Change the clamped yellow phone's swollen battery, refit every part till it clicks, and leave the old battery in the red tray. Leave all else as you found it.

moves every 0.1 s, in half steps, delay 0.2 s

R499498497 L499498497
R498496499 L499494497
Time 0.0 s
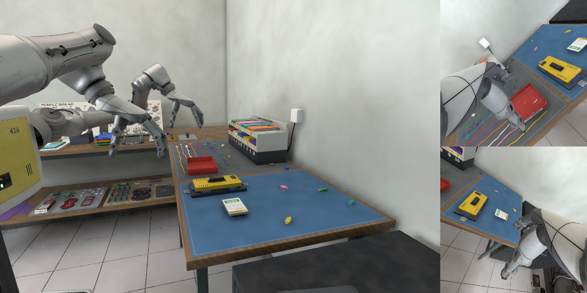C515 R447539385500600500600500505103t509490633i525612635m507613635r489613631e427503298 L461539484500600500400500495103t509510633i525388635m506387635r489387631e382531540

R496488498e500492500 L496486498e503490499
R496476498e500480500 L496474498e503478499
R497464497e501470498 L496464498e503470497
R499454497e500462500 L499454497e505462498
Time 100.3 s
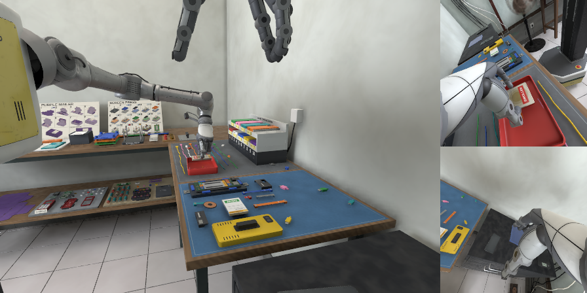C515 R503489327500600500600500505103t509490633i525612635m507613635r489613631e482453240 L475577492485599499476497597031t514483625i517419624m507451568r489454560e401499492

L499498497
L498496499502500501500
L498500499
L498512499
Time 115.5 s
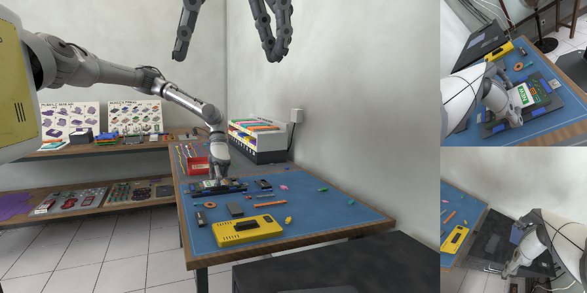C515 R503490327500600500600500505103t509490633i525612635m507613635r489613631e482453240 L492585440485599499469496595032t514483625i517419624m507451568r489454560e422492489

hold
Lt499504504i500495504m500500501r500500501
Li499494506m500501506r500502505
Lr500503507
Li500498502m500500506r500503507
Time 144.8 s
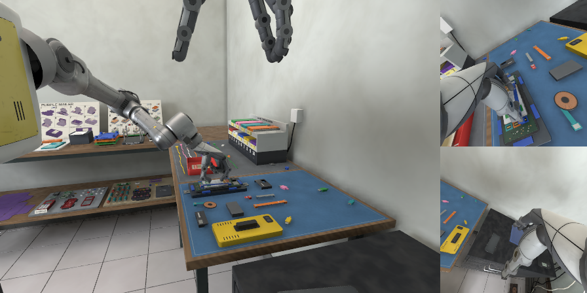C515 R503490327500600500600500505103t509490633i525612635m507613635r489613631e482453240 L494582436504599486404500471016t516473622i518426624m507453580r489457571e397516488

hold
L499504497500512500500
L501508498500522500500
L500508500500518500500
L498508499
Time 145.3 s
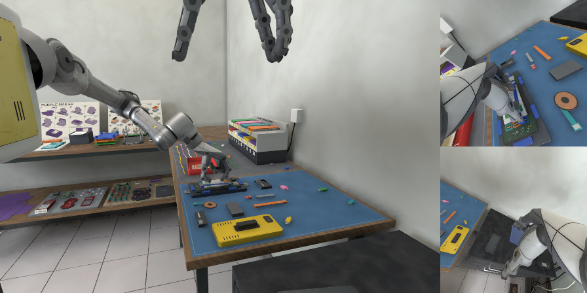C515 R503489327500600500600500505103t509490633i525612635m507613635r489613631e482453240 L494582436504599486404500473016t516473622i518426624m507453580r489457571e397516489

hold
L497502497
L499500497500488500500
L498500499500478500500
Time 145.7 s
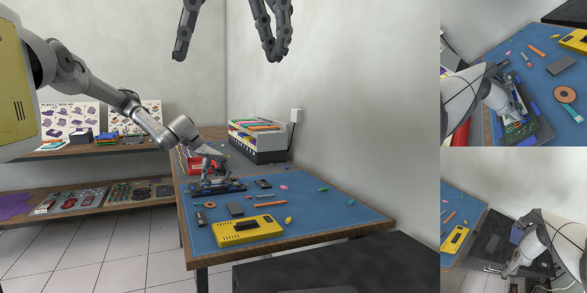C515 R503490327500600500600500505103t509490633i525612635m507613635r489613631e482453240 L494584436502599486402500481016t516473622i518426624m507453580r489457571e397514489

L496500498501482498500
hold
L498502499
L498504499
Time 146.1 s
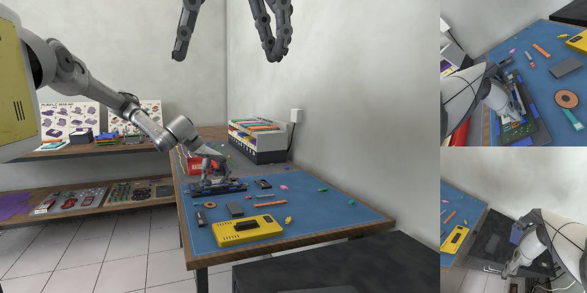C515 R503489327500600500600500505103t509490633i525612635m507613635r489613631e482453240 L494584436504599486404500471016t516472622i518427624m507453580r489457571e396518488

L498506499t500500501
L498508499i499499500
L498510499
L498512499t500499501
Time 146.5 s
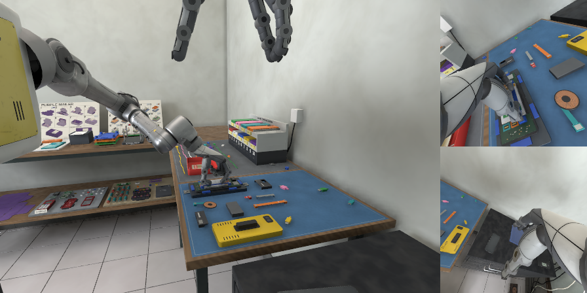C515 R503489327500600500600500505103t509490633i525612635m507613635r489613631e482453240 L494585436505599487404501471016t516473622i518427623m507453580r489457571e396519487

L498512499i499499501
hold
Lt500497500i500502500m500500498r500500498
Lm500500497r500500497
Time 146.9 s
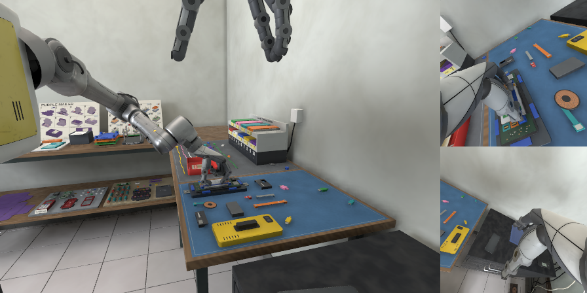C515 R502489327500600500600500505103t509490633i525612635m507613635r489613631e483453240 L494585436505599487404501471016t516473622i518426623m507453580r489457571e396519487

Lm500500496r500500497
Lm500500497r500500497
L496510498499500502500m500500498r500499498
L496506498t500499501i500500501m499500500r500499500
L496502498t500502501i500498501m500500503r500500503
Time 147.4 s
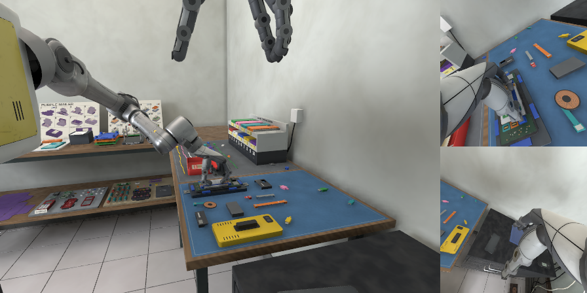C515 R503489327500600500600500505103t509490633i525612635m507613635r489613631e483453240 L494585436505599487404501471016t516472621i518427622m507453576r489457567e396519487

L496498498t499503501i499497501m500500505r500501504
L497492497t499504501i499496501
L499484497r500500502
L499478497
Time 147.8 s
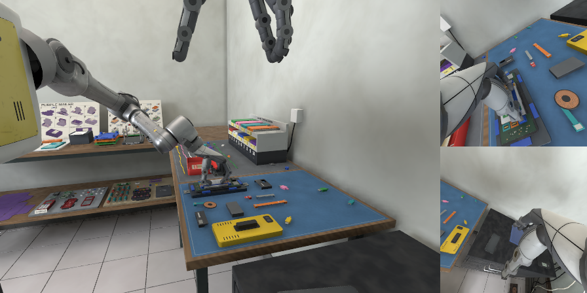C515 R503490327500600500600500505103t509490633i525612635m507613635r489613631e482453240 L494585436504599487404500471017t516473622i517426623m507453579r489457570e396519487

L502470496500506500500
L507464494501514498500e517460511
L516466492501524498500i500501500e521456513
L522476490500534500500
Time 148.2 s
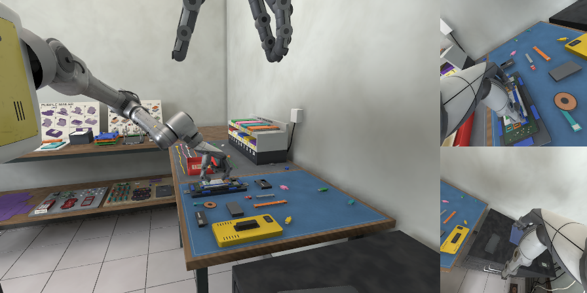C515 R503489327500600500600500505103t509490633i525612635m507613635r489613631e482453240 L495580436504599486404500473021t515475622i517423623m507453580r489456571e397516488

L525486487500538500500
L525490487501538498500
L523494486501538498500
L522496488501538498500
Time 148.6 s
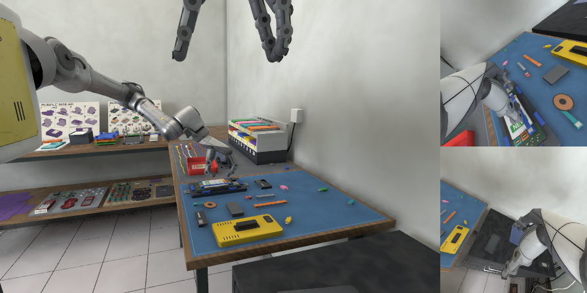C515 R503489327500600500600500505103t509490633i525612635m507613635r489613631e482453240 L499576434501599486400501497021t515476622i517424623m507453580r489456571e402507491

L525496487499538497500t500499500
L525496487499538497500
L525496487501538498500
L525496487500540500500
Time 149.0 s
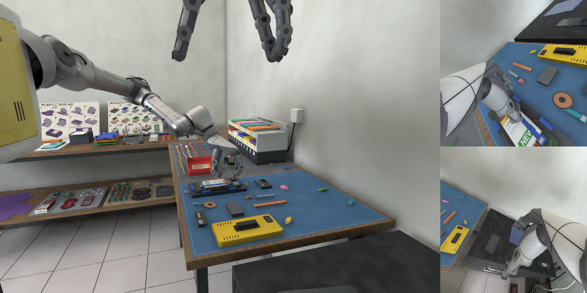C515 R503489327500600499600500505103t509490633i525612635m507613635r489613631e482453240 L505576431499599487403502524020t515475622i517424623m507453580r489456571e408502491

L525496487500540500500
L525496487501538498500
L523498486501538498500
L523498486501538498500
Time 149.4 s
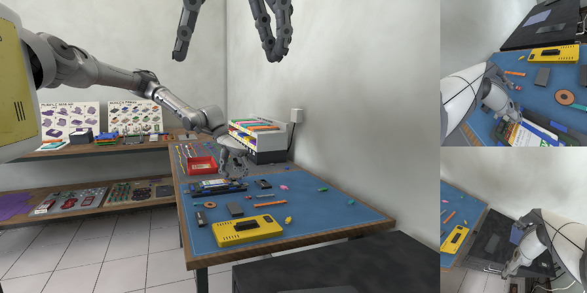C515 R503489327500600499600500505103t509490633i525612635m507613635r489613631e482453240 L510576429495599488414502550020t516475622i517424623m507453580r489456571e418496489

L523496486501538498500
L523498486501538498500
L524498484500540500500
L524498484500540500500e553518472
